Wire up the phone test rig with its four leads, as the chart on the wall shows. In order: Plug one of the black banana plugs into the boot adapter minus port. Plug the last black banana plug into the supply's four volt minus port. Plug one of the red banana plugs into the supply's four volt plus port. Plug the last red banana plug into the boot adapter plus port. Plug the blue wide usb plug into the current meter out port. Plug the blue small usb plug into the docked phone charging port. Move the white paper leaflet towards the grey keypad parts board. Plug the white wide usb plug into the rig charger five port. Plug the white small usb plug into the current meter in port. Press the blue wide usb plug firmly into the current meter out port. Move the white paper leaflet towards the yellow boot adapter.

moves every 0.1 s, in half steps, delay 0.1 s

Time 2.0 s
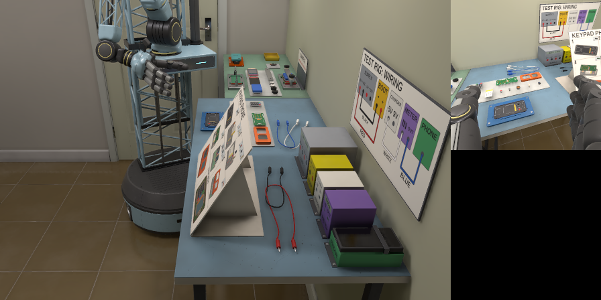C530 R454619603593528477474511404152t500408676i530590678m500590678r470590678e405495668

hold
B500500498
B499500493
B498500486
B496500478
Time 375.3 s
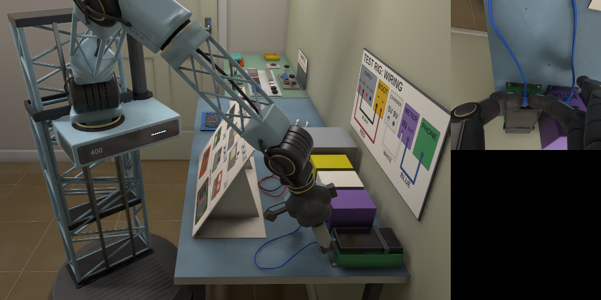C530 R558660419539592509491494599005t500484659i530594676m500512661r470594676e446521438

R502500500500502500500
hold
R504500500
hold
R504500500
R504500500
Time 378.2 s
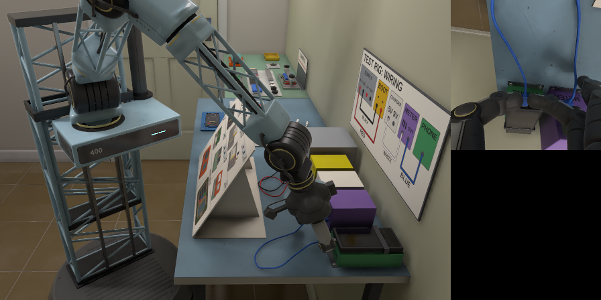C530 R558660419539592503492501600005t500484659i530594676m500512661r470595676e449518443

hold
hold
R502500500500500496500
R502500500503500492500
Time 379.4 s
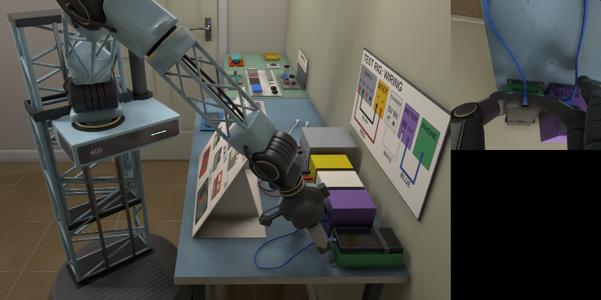C530 R558660419550586506491498600005t500484659i530594676m500512661r470595676e440522434

hold
R504498500500500496500
R502498500501500492500
R502498500501502490500
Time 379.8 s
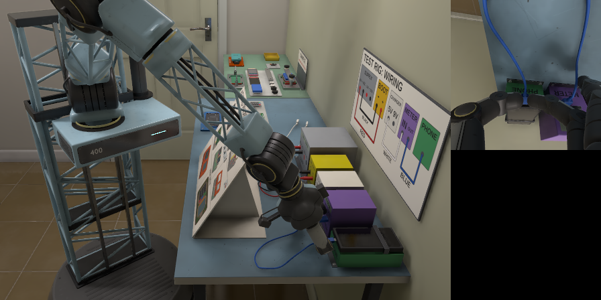C530 R558660419552585507491498600005t500484659i530594676m500512661r470595676e438523433

R502498502501502490500
R502500502501500490500
R502500500501500490500
R502500500501500488500
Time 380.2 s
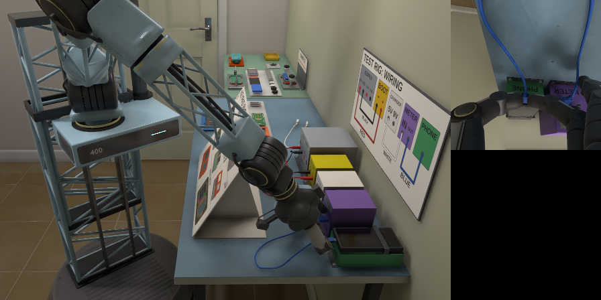C530 R558660419557582506492498600005t500484659i530594676m500512661r470595676e434525429

R502498502501500490500
hold
R502500500500500498500
R504500500500500498500
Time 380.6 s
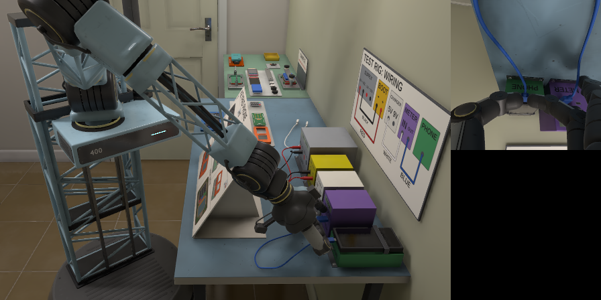C530 R558660419562578507492497600005t500484659i530594676m500512661r470595676e430528426

hold
hold
R502498502
R500498502498500502500
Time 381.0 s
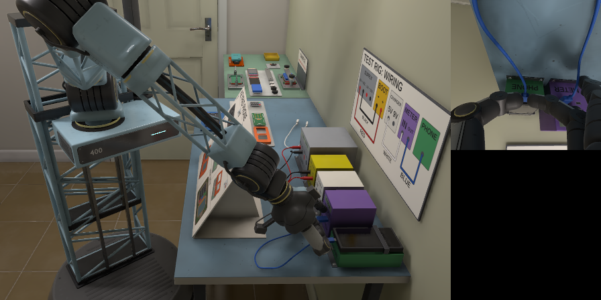C530 R558660419563577507492497600005t500484659i530594676m500512661r470595676e429529425

R500498502498500504500
R502498502497500506500
R502498502497500506500
R502498502497500506500
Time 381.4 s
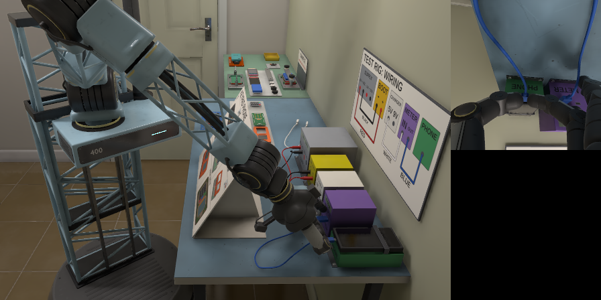C530 R558659419561579506492498600005t500484659i530594676m500512661r470595676e431527427

hold
R500502500
hold
hold
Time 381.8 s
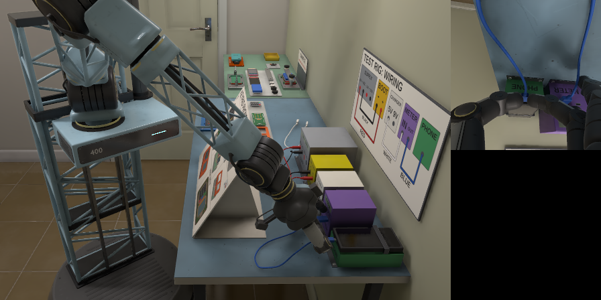C530 R558659419559580505493499600005t500484659i530594676m500512661r470595676e433525429

hold
R502502502
hold
hold
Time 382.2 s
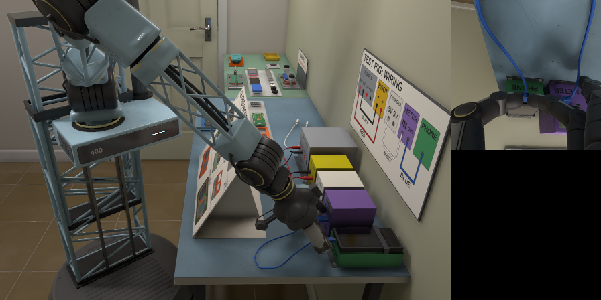C530 R558660419559580505492499600005t500484659i530594676m500512661r470595676e433525429

R502502500
hold
hold
hold
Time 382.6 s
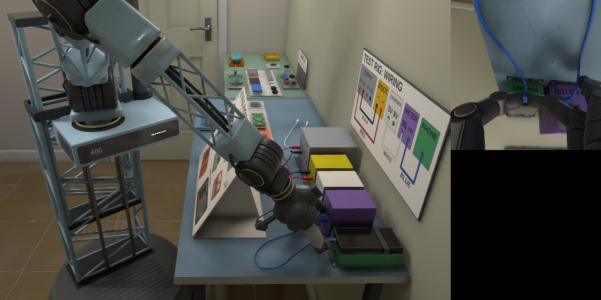C530 R558660419559580505493499600005t500484659i530594676m500512661r470595676e434525429

R500500500
R498500500
R498500502500500502500
R498498502500500504500t500510495m500486492
R500498500501498506500t500509495
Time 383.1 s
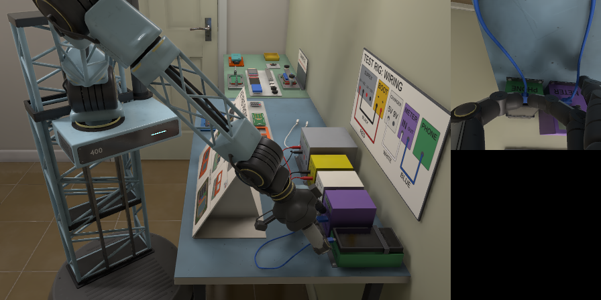C530 R558660420559581505492499600005t500484659i530594676m500512661r470595676e434525429

R500500500501500508500
R500500498501500510500
R500498500499500508500
R500498500
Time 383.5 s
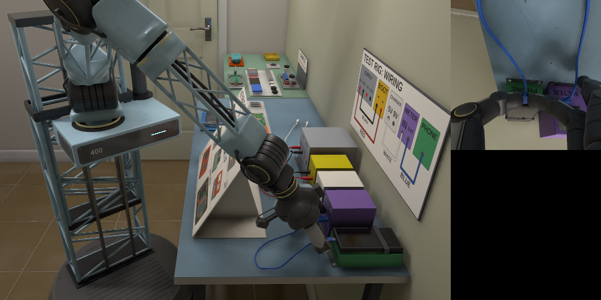C530 R558660420554584506492498600005t500484659i530594676m500512661r470595676e436523432

R500500498500500502500
R500500500
hold
hold
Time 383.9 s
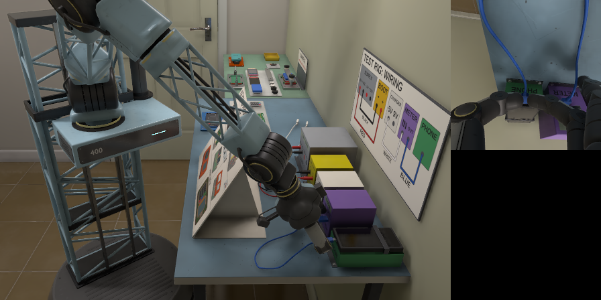C530 R558660419553585506492498600005t500484659i530594676m500512661r470595676e438523433

R500500500
hold
R500500500500500502500t500510494m500485491
R500500500500500504500
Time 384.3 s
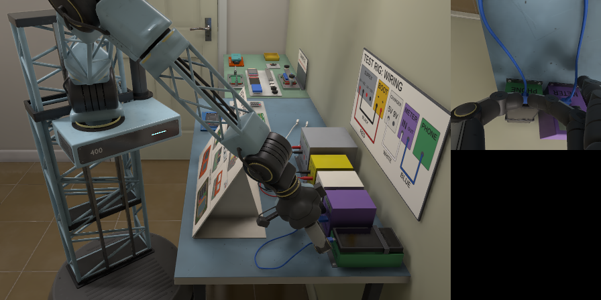C530 R558660420553585506492498600005t500484659i530594676m500512661r470595676e438523433

R500502500499500506500
R500502500
hold
R502500500500500502500
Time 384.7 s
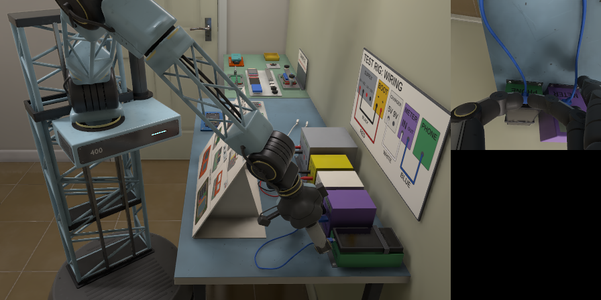C530 R558660419551586506492498600005t500484659i530594676m500512661r470595676e440522435

R502500500
R504500500
hold
hold
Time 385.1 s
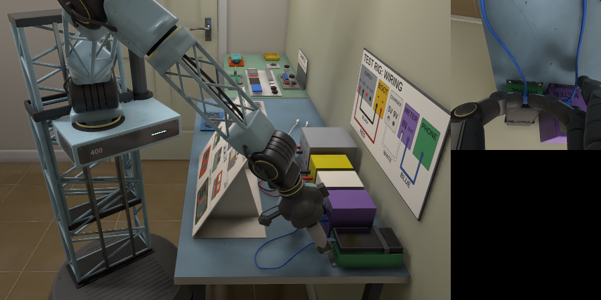C530 R558660419550587506492498600005t500484659i530594676m500512661r470595676e441522435

R502500500
R504498500
hold
hold
hold
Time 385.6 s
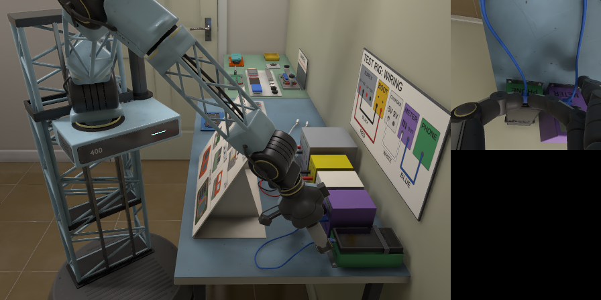C530 R558660419550587505492498600005t500484659i530594676m500512661r470595676e441522435

R502498500
hold
hold
hold
hold
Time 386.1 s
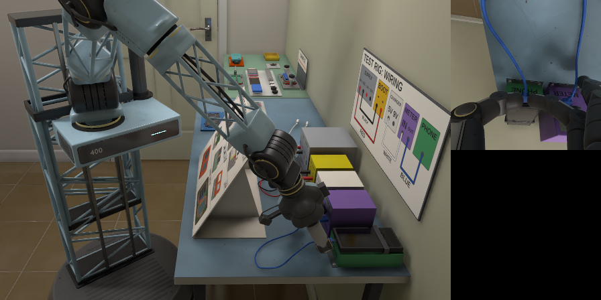C530 R558660419550587505492498600005t500484659i530594676m500512661r470594676e441522435

R500500500t500509495m500486492
R498500500
R498500500498500498500
R498498500m500487493
R498498500498500498500t500508495
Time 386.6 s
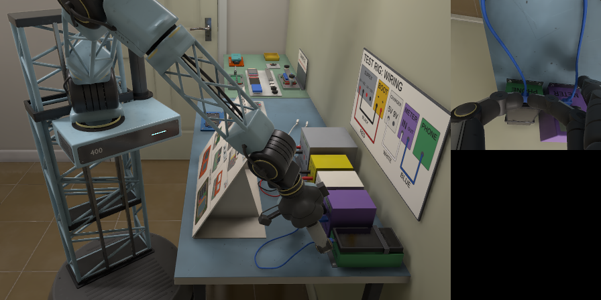C530 R558660419550586505492499600005t500484659i530594676m500512661r470594676e440521435

R498498500498500498500
hold
R500500502498500500500
hold
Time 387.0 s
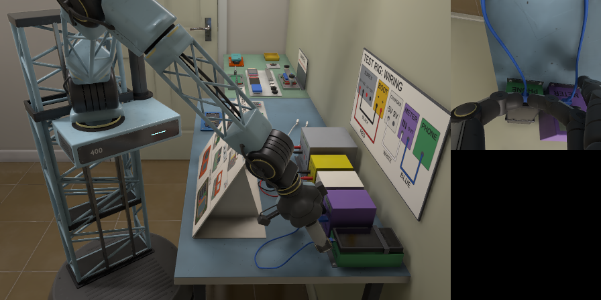C530 R558660419551586504492500600005t500484659i530594676m500512661r470594676e440521435

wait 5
R500498500
hold
hold
hold
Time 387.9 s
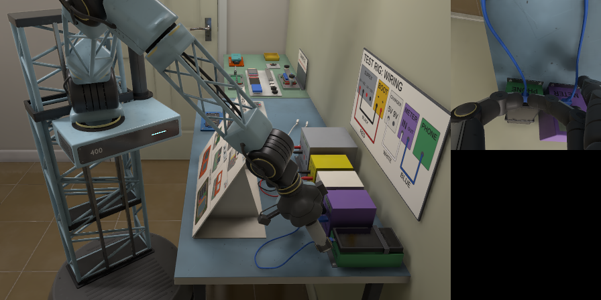C530 R558660419551586504492501600005t500484659i530594676m500512661r470594676e440520436

R502500500
hold
R502500500
hold
R502498500
hold
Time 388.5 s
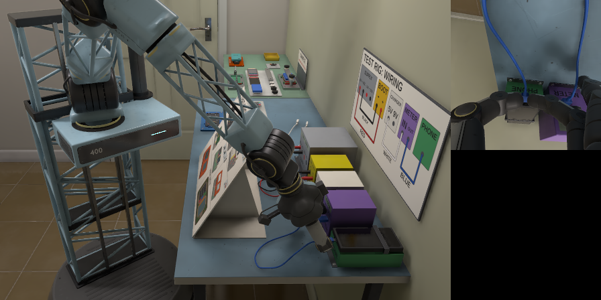C530 R558659419551586504492501600005t500484659i530594676m500512661r470594676e440521436

hold
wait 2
R500500500
R498500500
hold
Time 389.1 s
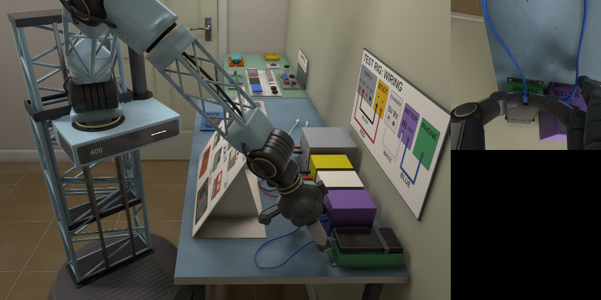C530 R558659419551586504492501600005t500484659i530594676m500512661r470594676e440521436

R498498500
hold
hold
hold
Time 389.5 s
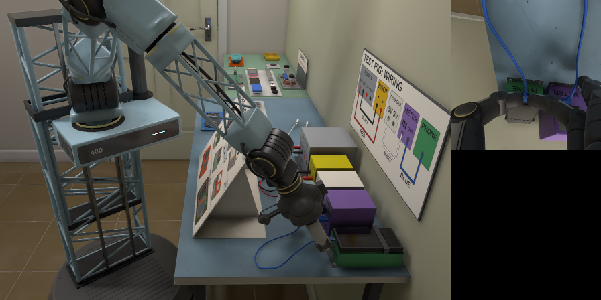C530 R558659419551586504492501600005t500484659i530594676m500512661r470594676e440520436

hold
R500500498
R500502500
hold
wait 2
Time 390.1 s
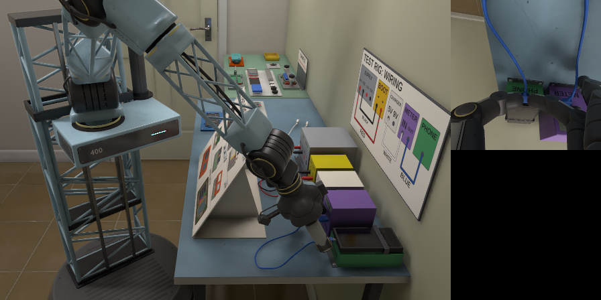C530 R558659419551586504492501600005t500484659i530594676m500512661r470594676e440521436

R500498500
hold
hold
R502500498
hold
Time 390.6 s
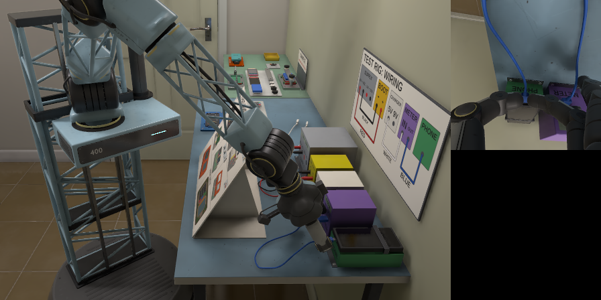C530 R558659419551586504492501600005t500484659i530594676m500512661r470594676e440520436

R500502498
hold
R500500500
hold
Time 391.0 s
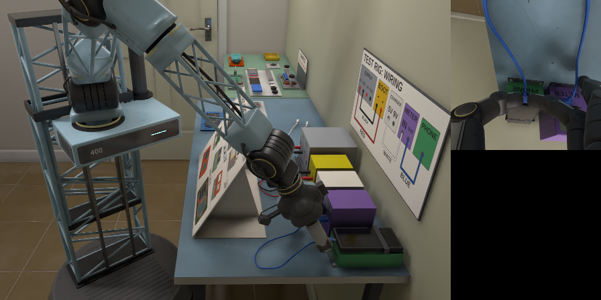C530 R558659419551586504492501600005t500484659i530594676m500512661r470594676e440521436

R502498502
hold
hold
hold
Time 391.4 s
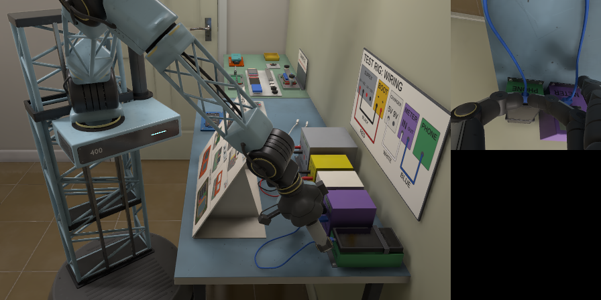C530 R558659419551586504492501600005t500484659i530594676m500512661r470594676e440521436

hold
R502502500
hold
R502500500
hold
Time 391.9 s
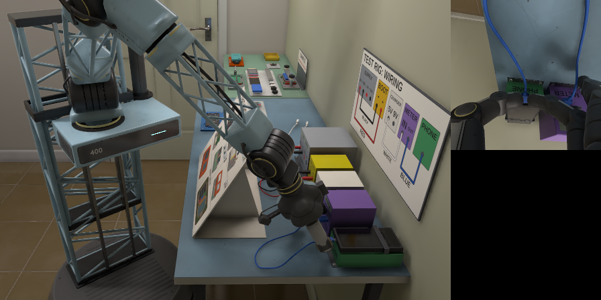C530 R558659419551586504492501600005t500484659i530594676m500512661r470594676e440521436

R502498498
hold
R502500500
hold
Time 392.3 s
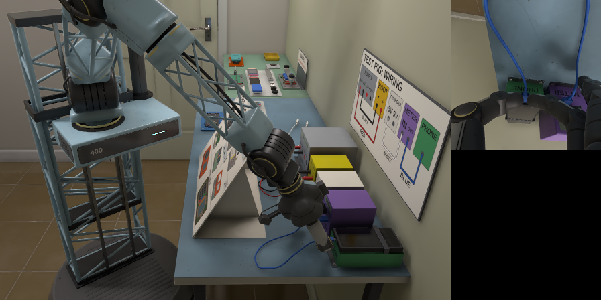C530 R558659419551586504492501600005t500484659i530594676m500512661r470594676e440521436

R502502502
hold
hold
hold
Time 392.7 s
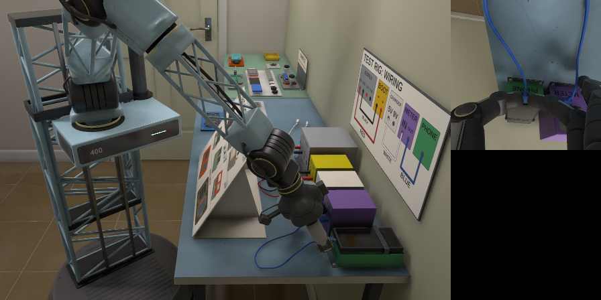C530 R558659419551586504492501600005t500484659i530594676m500512661r470594676e440521436

R502500500
hold
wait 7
R502498500
hold
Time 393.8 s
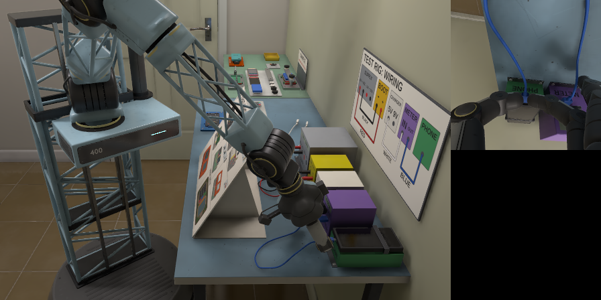C530 R558659419551586504492501600005t500484659i530594676m500512661r470594676e440521436

hold
hold
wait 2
R502498502
hold
